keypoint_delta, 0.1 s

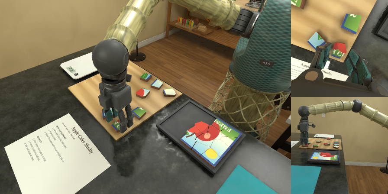R -84 455 382, -1 100 0, 75 0 -66, 55. Camera 505, 0 68 73, 100 0 0

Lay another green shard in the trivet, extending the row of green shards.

R499504500
